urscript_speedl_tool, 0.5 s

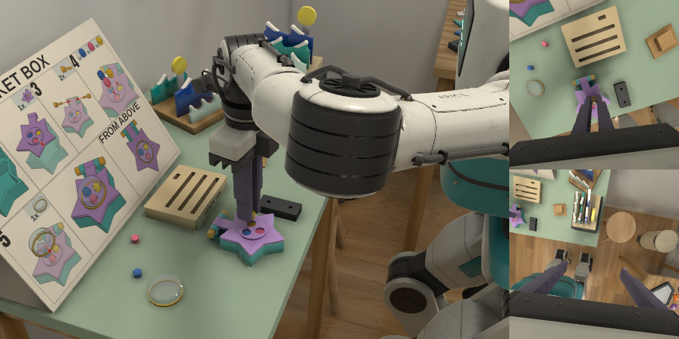R 242 305 1033, 0 100 0, 32 0 95, 128. L -14 569 660, 0 100 0, 52 0 86, 13. Base. Camera 630, 0 60 80, 100 1 0

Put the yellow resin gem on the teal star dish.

speedl(in_tool([0.000, 0.000, 0.000, 0.00, 0.00, 0.00]), a=5) # right
rq_move(0) # right
speedl(in_tool([0.000, 0.000, 0.025, 0.00, 0.00, 0.00]), a=5) # left
rq_move(237) # left
set_base([0.000, 0.000, 0.000])
